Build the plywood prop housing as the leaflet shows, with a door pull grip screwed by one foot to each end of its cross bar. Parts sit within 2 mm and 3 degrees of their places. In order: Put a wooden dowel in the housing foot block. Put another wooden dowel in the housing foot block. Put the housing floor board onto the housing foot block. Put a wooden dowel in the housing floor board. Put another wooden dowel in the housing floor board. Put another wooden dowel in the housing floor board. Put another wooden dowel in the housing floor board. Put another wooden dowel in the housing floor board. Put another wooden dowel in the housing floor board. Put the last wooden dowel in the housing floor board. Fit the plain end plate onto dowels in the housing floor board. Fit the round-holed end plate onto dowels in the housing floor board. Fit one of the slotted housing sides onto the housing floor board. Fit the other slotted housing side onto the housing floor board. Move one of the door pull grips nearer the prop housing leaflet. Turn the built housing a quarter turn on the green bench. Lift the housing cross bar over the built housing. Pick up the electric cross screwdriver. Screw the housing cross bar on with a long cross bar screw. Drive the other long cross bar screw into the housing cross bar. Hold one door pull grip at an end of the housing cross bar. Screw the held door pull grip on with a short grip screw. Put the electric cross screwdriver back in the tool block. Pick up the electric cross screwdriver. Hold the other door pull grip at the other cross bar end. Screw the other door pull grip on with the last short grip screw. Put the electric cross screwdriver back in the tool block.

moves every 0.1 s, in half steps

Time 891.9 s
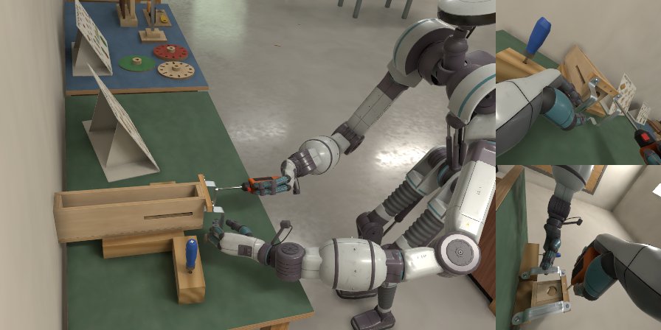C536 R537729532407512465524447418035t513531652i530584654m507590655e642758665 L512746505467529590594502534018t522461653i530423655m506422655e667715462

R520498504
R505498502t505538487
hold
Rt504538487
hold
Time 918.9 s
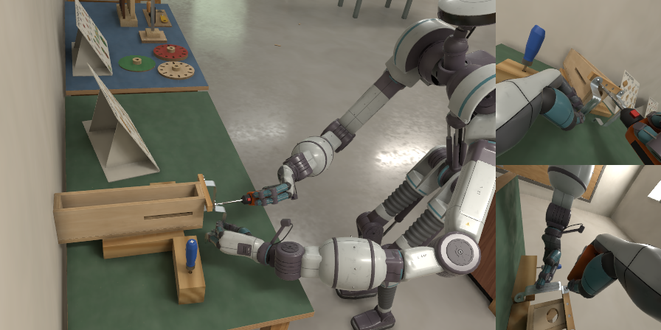C536 R535727517411513456531447421035t528533653i530589655m505586654e629752659 L511747503465538586594511534002t520459653i530437654m506435654e667714462

R501498497501504497500 L501500502503502496500
R502498495501506497500 L504498503504502494500
R503496492501506497500 L504498503505500491500t507477492m500506497
R503496492501506497500 L504498503506500490500
R503496492501506497500 L504496503508500489500e497476484
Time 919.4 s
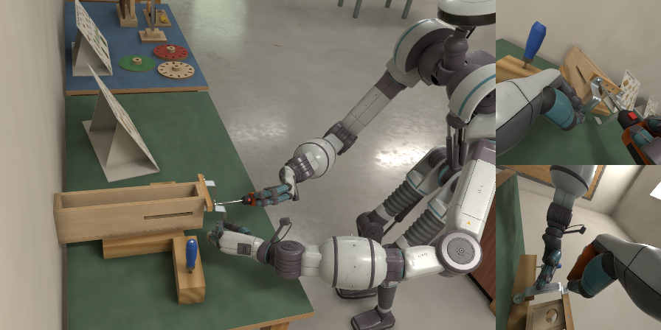C536 R535726515410513458529447420034t529533653i530589655m505586654e632754656 L512747504467536587594505533002t520459653i530437654m505435654e666712460

R503498492501506497500 L504496505506500490500
R503498492 L504496503505500491500
R502498495502504499500 L504496503504500494500
R501498497
R501498497
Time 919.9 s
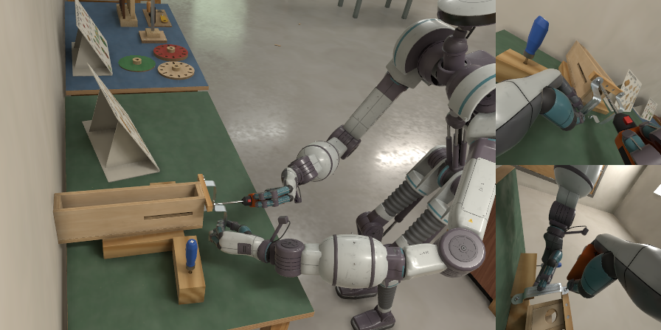C536 R536726514409513462526447419034t530533654i530589655m505585654e635755652 L512747504469535589594497534002t520459653i530438654m505435654e666708458

hold
R500498500499500498500
R500498500
hold
hold
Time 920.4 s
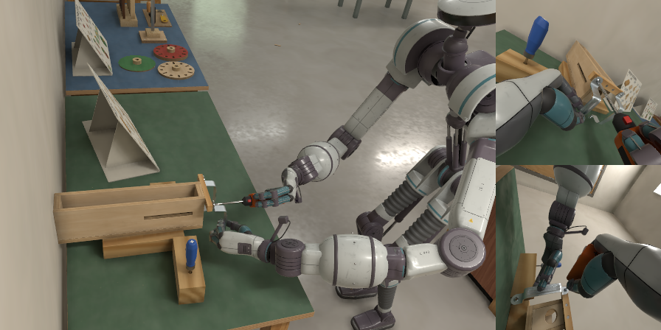C536 R536726514409514462526447419034t530533654i530589655m505585654e635755652 L513746504469535589594497534002t520459653i530438654m505435654e666708457

hold
Rt501537486i499474493m501492498 L498500501501500497500
R497498499t500534488i499476494m501493498
Rt500532489i500478495m501494498 L499498498501500497500
R493498499t500530490i501479495m500495498 L500500500501500497500
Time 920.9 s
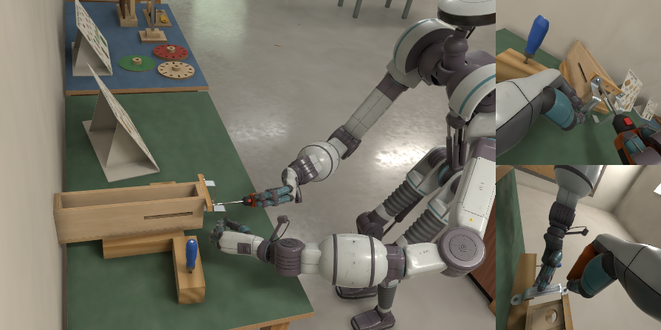C536 R536726514409514462526447419034t530532654i529589655m506585654e635755652 L512746504470535589594495534002t521459653i530437654m505435654e665707457

Rt500529490i500480495 L500500500501500497500
R490500498t499528491i500480496m500496499 L498500501
Rt499527491i500481496
Rt499527492
Rt498526492
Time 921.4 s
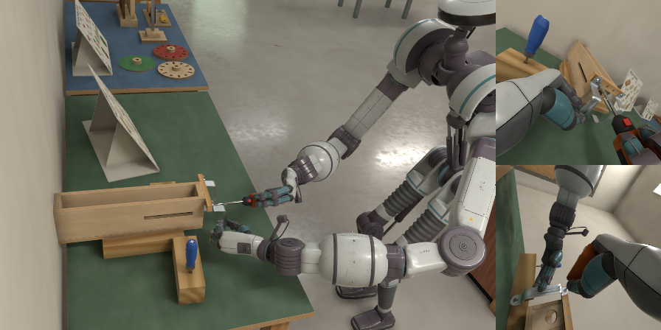C536 R536726514409514461526447419035t530532653i529590655m505585654e634755652 L512746504470535589594495534002t521459653i530437654m505435654e665707457

hold
hold
Ri500482496
R491500500
hold
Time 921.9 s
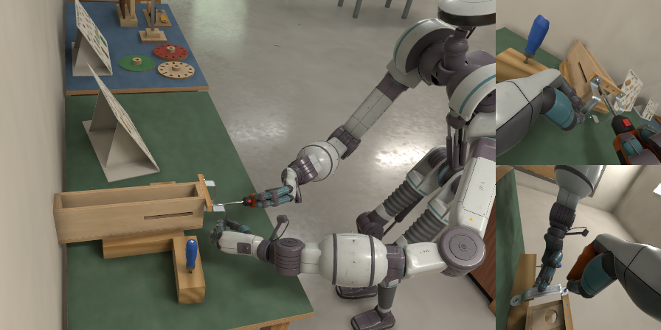C536 R536726513409514461526447419035t530532653i529589655m505585654e634755652 L512746504470535589594494534002t521459653i530437654m505435654e665707457

hold
hold
hold
hold
L497504499
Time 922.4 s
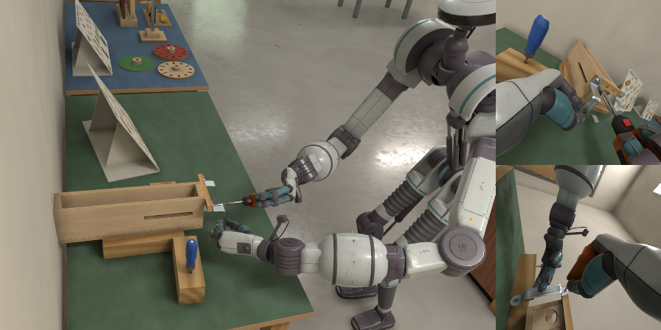C536 R536726513409514461526447419035t530532653i529589655m505585654e634755652 L512746504470535589594495534002t521459653i530437654m505436654e665707457

hold
hold
hold
hold
hold
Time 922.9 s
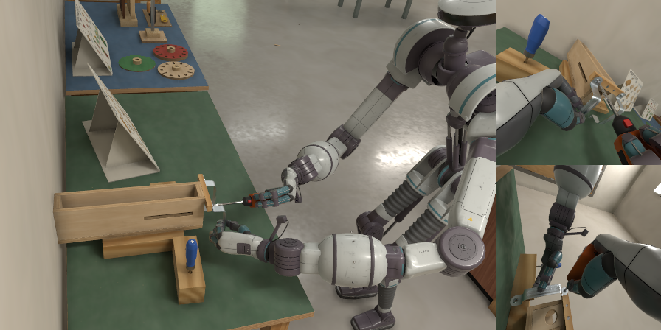C536 R536726513409514461526447419035t530532653i529589655m505585654e634755652 L512746504470535589594495534002t521459653i530437654m505436654e664707457

R496500502
R501500502
hold
hold
R501498502
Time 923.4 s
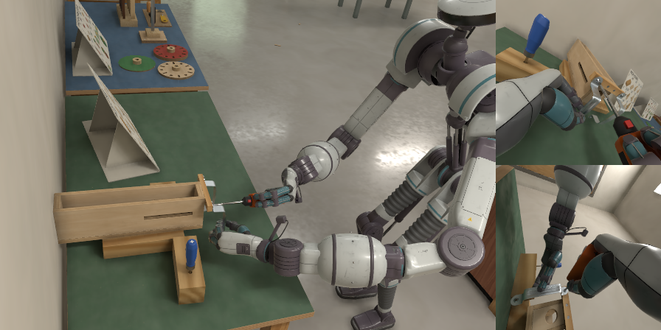C536 R536726514409514462526447419035t529532653i529589655m505585654e635755652 L512747504470535589594495534002t521459653i530438654m505435654e664707457

Rt498526492
R500498500
hold
hold
hold
Lm501507496
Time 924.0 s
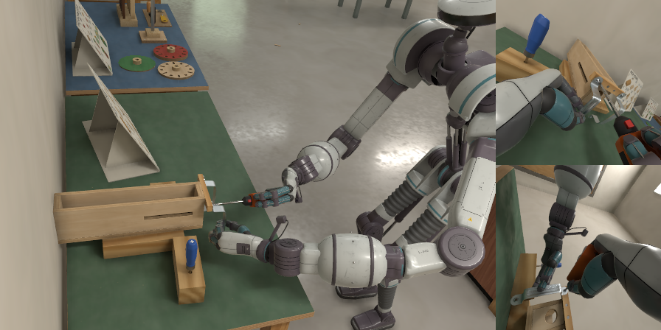C536 R536726514409514462526447419035t529532653i529589655m505586654e635755652 L512747504470535589594495534002t521459653i530438654m505435654e664707457

hold
hold
R502496499
hold
hold
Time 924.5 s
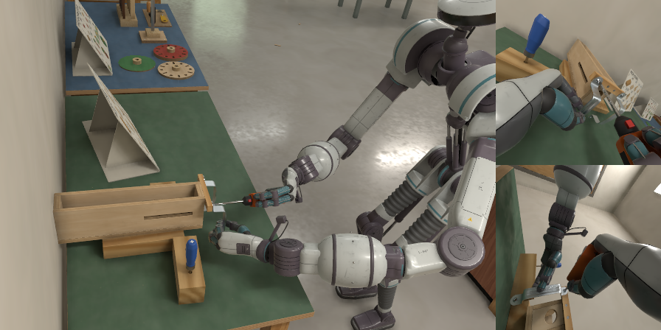C536 R536726514409514462526447419035t529532653i529589655m505586654e635755652 L512747504470535589594495534002t521459653i530438654m505436654e664707457

hold
R503498501
R505498502
R508498503
R508498503
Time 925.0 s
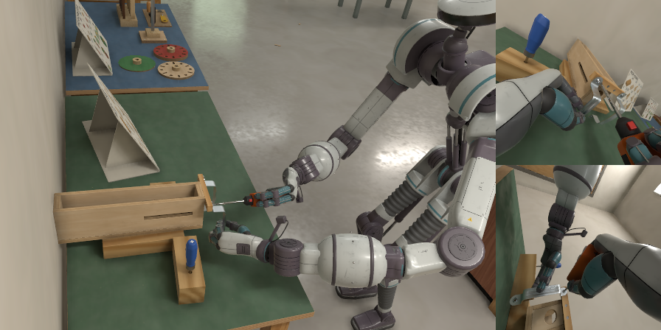C536 R537726514409514462526447419035t528532653i529589655m505586654e635756652 L512747504470535589594495534002t521459653i530438654m505436654e665707457

R511498504
R512498503
R515498504
R518498505
R519500507
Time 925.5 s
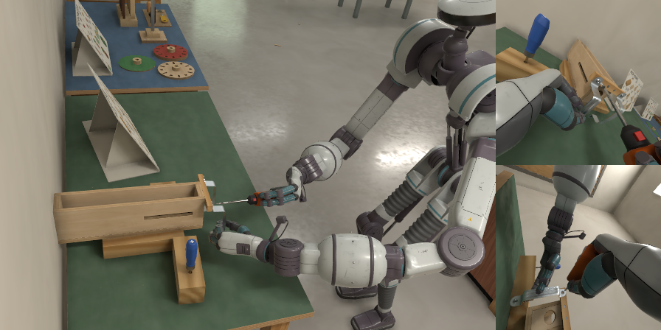C536 R540725515409514462526447419035t528532653i529589655m505586654e637756654 L512747504470535589594495534002t521459653i530438654m505436654e664707457

R518498505
R513498505
R510498502
R505500502
hold
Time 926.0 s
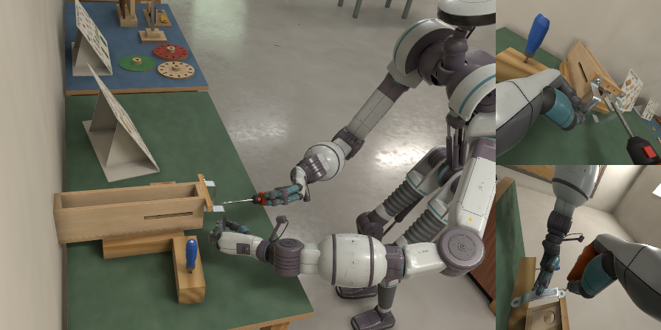C536 R543725516409514462526447419035t528532653i529589655m505586654e640757655 L512747504470535589594495534002t521459653i530438654m505436654e664707457

hold
hold
R509508505492500497500
R518520509484500494500
R526532512477502493500 Li499516492
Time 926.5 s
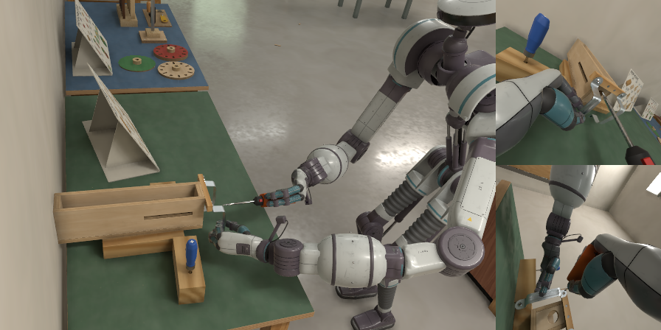C536 R545728517409513461525441423035t528532653i529589655m505586654e646760653 L512747504470535589594494534002t521459653i530438654m505436654e664707457

R529532515472502491500
R532538516471502490500
R530538517471502490500
R530538517471502490500
R531540518469502491500e584502466
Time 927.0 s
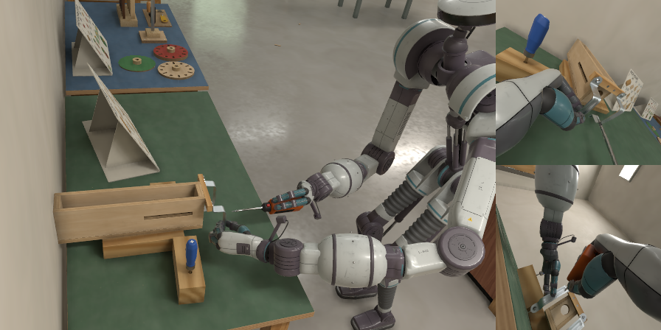C536 R553738521410511458517421442035t528532653i529589655m505586654e672765643 L512747504470535589594495533002t521459653i526438654m505436653e664707457

R531538518470504492500e570500475
R530540517472504491500e558500481
R530538517471502490500e549500486
R530536517471502490500t501527492i500483497e540498492
R530538517471502490500e531498496
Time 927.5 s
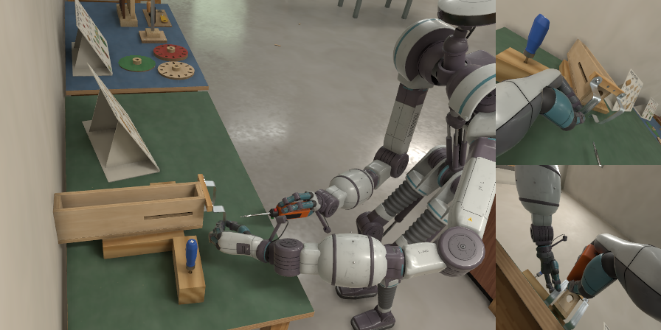C536 R561748526410507457509407465035t528531654i530589655m505586654e686765640 L512747504470535589594495534002t521459653i526438654m505436653e664707457

R529538515471502490500e522498500
R527534514473502491500e513500505
R521526512477502493500e503502507
R515520508485502496500e500502509
R509512505492502497500e497502508 Lt506477493i502517493
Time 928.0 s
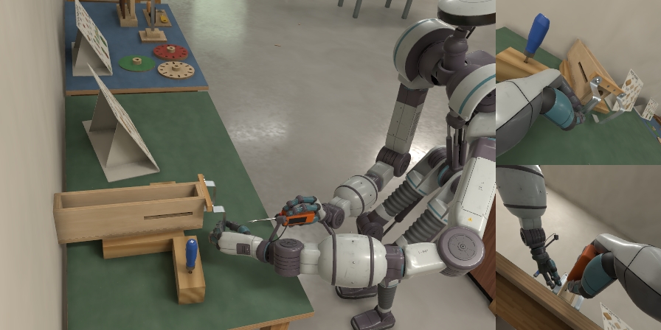C536 R567755529410504457503401484035t528531654i530588655m505586654e689765641 L512747504470535589594495533002t521459653i526438654m505436653e665707457

R504502503e493500508
R503502501499500498500e491500509
hold
hold
hold
hold
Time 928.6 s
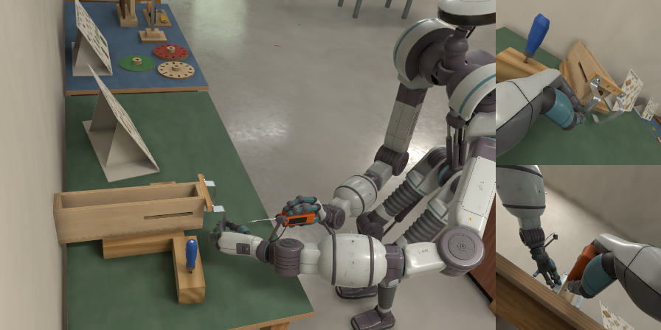C536 R567756529410504457502401485035t528531654i530588655m505586654e688765643 L512747504470535589594495533002t521460653i526438654m506437653e664707457

R495508498
R487516495e475502503
R484522494497500499500t502527491i499484496e465502506
R485520496e467502505 L500500500t505476492i503517492m501505497
R490514498
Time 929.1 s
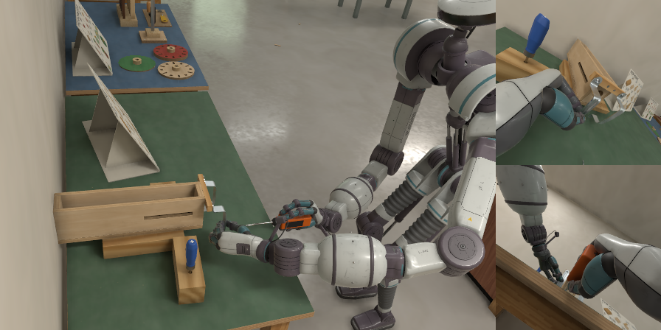C536 R565759528410504457502401486035t528531654i529588655m505585654e682765644 L512747504470535589594495534002t521460653i526438654m506437653e665707457

R496504500502500499500
R502498499 Lt504476492i501516493
hold
hold
hold
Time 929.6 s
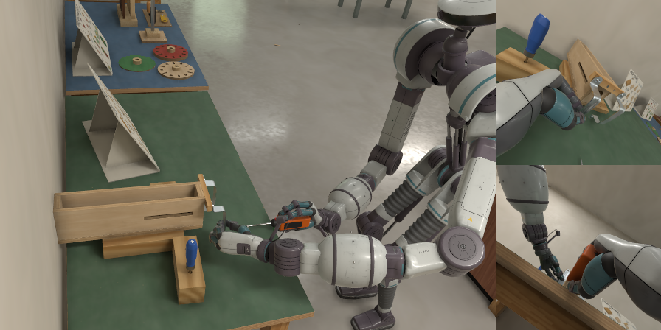C536 R564760528410504457502401486035t528531653i529588655m505585654e682765644 L512747504470535589594494534002t521460653i527438654m506436653e665707457

R500500500
R500504500e489500505
R500508500e483500510
R500508500e481500511
R500510500t502528492
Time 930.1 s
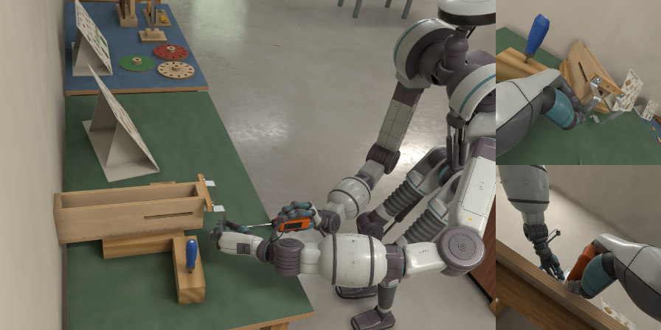C536 R564761528410504457502401486035t528531653i529589655m505585654e679765645 L512747504470535589594495534002t521460653i527438654m506436653e665707457

R500510500
R500508500
R500506500
R501508502
R503510501
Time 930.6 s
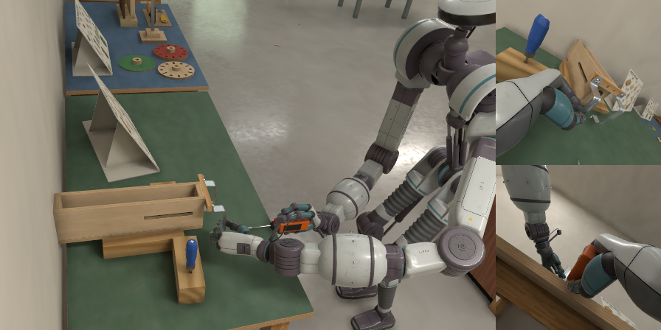C536 R564763528410504457503401486035t528532653i529589655m505586654e678765645 L512747504470535589594495534002t521460653i527438654m506436653e665707457

R502512499
R500498500 Lt503477492i502517492
hold
hold
Lt503476492i501515493
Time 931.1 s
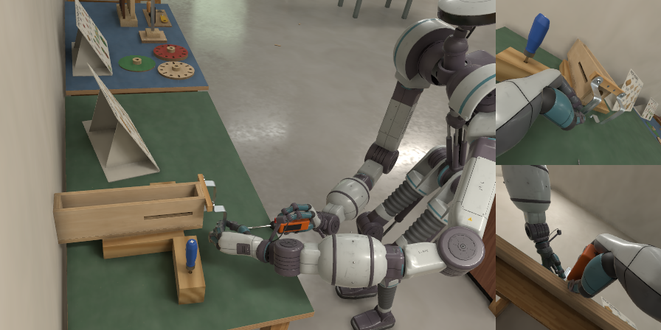C536 R564763528410504457502401486035t528533654i529590655m505586654e678765646 L512747504470535589594494534002t521460653i528438654m506436653e665707457

hold
hold
R500476500
R498454496504500500500
R492436493512500503500
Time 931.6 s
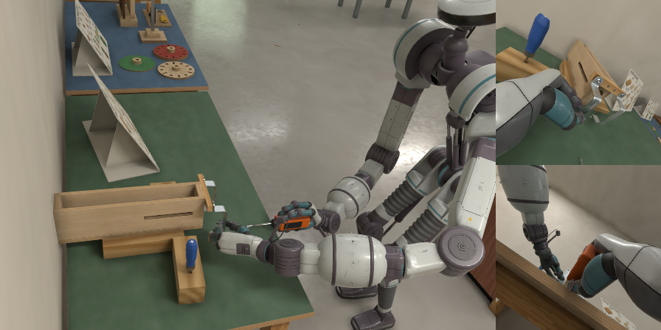C536 R563759528410505457502401485035t529532654i529590655m505586654e679765646 L512747504470535589594494534002t521459653i529438654m506436653e665707457

R489436490523498507500
R483440488528498509500
R481450487531498509500
R480454485531498509500
R481456484533498509500
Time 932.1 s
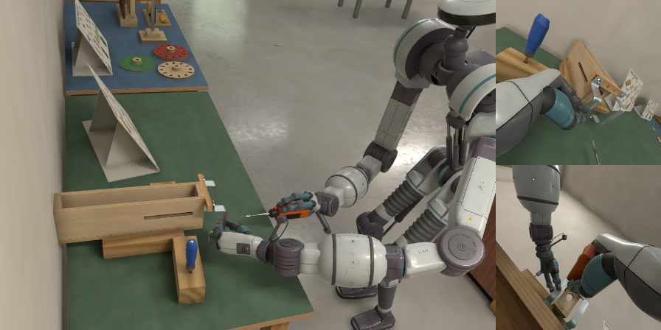C536 R559746525410508458510408461035t529532654i529590655m505586654e676765648 L512747504470535589594494533002t521459653i529438654m506436653e665707457

R481456484533498509500
R481456484534498510500
R480456485532498511500
R480454485531498509500
R481454484533498509500t500526491
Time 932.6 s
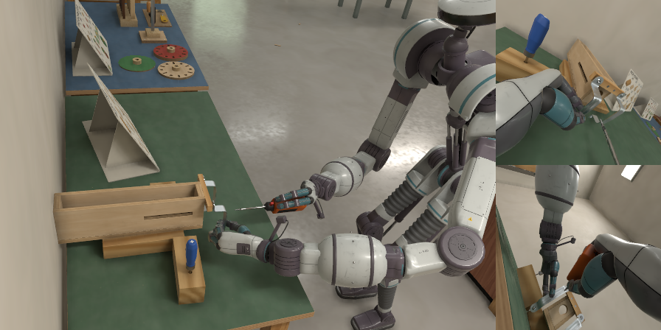C536 R555736521409511460517423438035t529532654i529590655m505586654e668764648 L512747504470535589594494534002t521459653i529438654m506436653e665707457

R481456483533498509500
R474458483530498508500
R465462483528498507500
R458474482520498504500
R455486484512500501500
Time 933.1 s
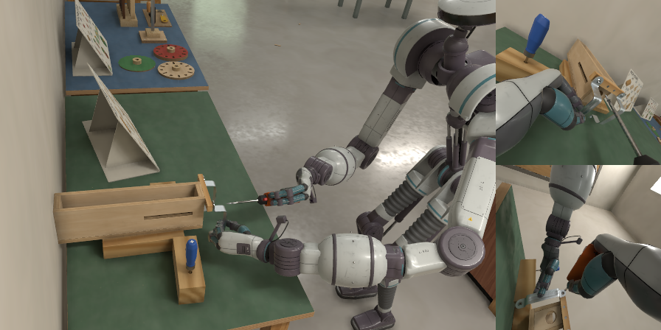C536 R546725516408515463523445420035t529532653i529589655m505585654e653761646 L512747504470535589594494534002t521459653i529438654m506436653e665707457

R464496489504500500500
R477496493
R488498497
hold
Li500514494
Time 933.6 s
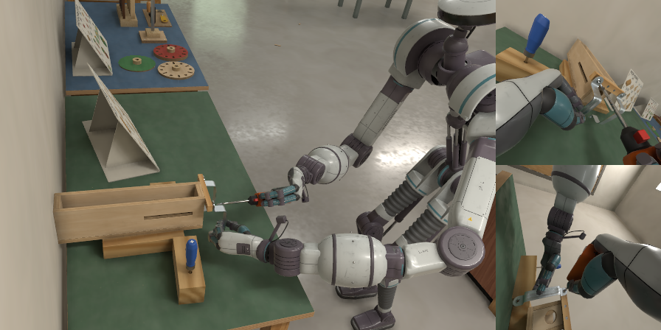C536 R540725514408516463524447419035t529532653i529589655m505585654e647759645 L512747504470535589594494534002t521459653i530438654m506436653e665707457

R500498500
hold
Rt499526492i501483497
hold
hold
R498498501 L500500500499502498500
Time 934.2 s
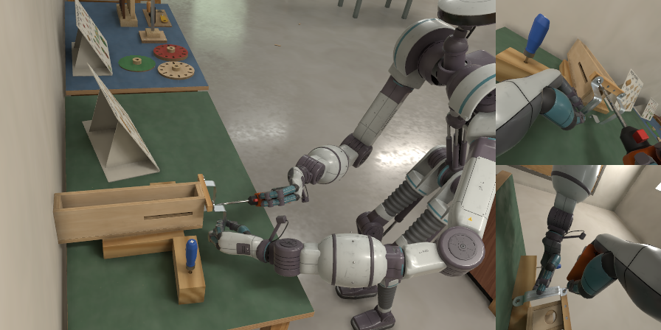C536 R540725514408516463524447419035t529532653i530589655m506586654e647759645 L512747504470535589594494533002t521459653i530438654m506435653e665707457

R496500500 L499500498501504497500
R496500500 L497498499501504497500
R496500500 L497500499500504496500
R496498500 L498498501500504496500
L500500500501504497500
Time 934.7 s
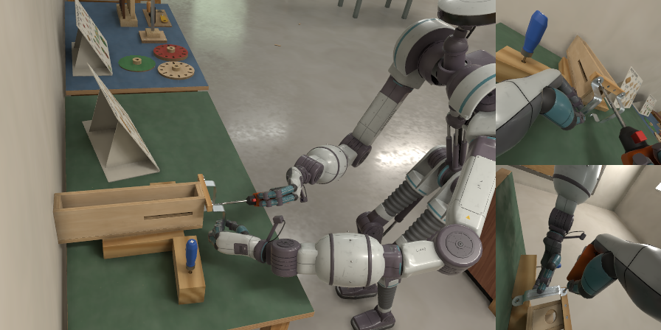C536 R539725514408516463524447419035t529532653i530589655m506586654e646759645 L512747504475535590595491530002t521459653i530438654m506435653e662705457

R500500500
hold
hold
hold
hold
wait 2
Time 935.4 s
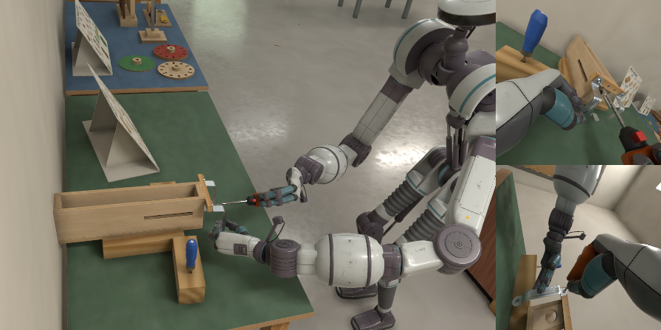C536 R539725514408516463524447419035t529532653i530589655m506586654e646759645 L512747504476535590595491529002t521459653i530438654m506435653e662706458

L502498499
hold
hold
hold
R497500499
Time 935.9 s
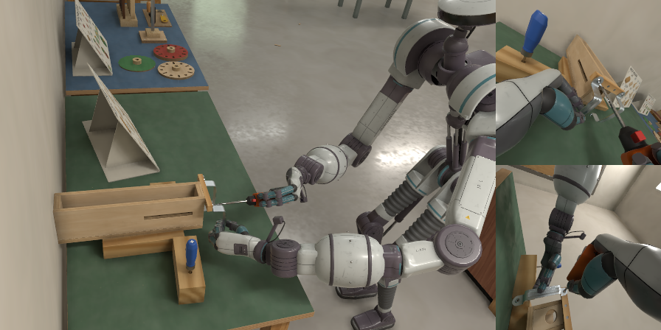C536 R539725514408516463524447419035t529532653i530589655m506586654e646759645 L512747504475535590595491529002t521459653i530438654m506435653e662705458

R493500499
R490500498 L500498500
R492500497501500502500
R495500498
R495498498
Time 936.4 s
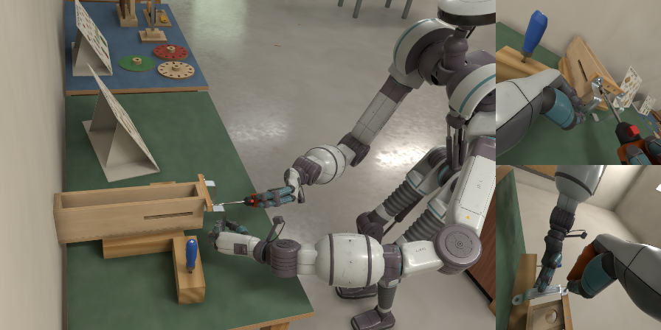C536 R537726513408515463524447419035t529532653i530589655m506586654e644758645 L512747504475535590595491529002t521459653i530438654m506435653e662705458

R493498499
R491500500
R491502500 Li499514494m500505498
R490502498
hold
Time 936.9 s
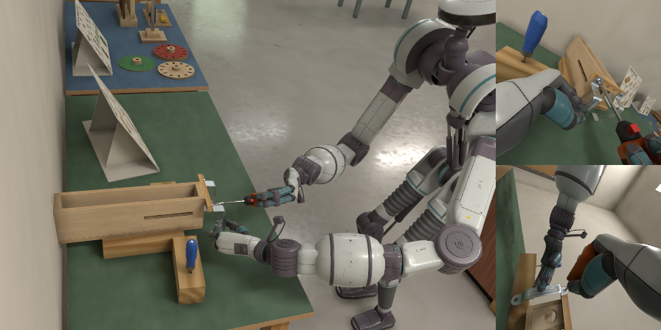C536 R537725514408514463524447419035t529532653i530589655m506586654e643758645 L512746504475535590595491529002t521459653i531437654m506435654e662705458

hold
hold
hold
R498500501 L499500498
R498502501
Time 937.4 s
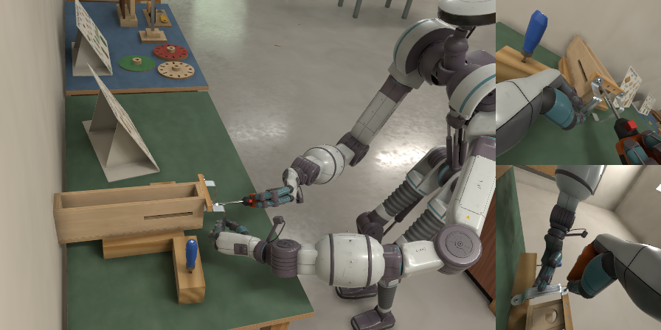C536 R536726513408515463524447419035t529532653i530589655m506586654e643758645 L512747504476535590595491529002t521459653i531438654m506435654e662705458

L497502499
R498502501
hold
hold
hold
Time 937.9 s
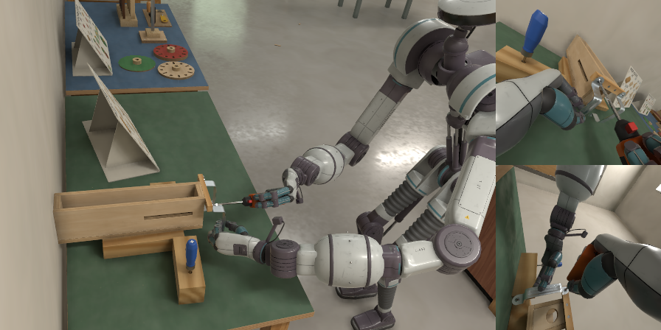C536 R536726513408515463524447419035t529532653i530589655m506586654e643758645 L511747504475535590595491529002t521459653i531438654m506435654e662706458

hold
hold
R496500497
R494500496
R492500497 Lt504477492i498513494m500506497
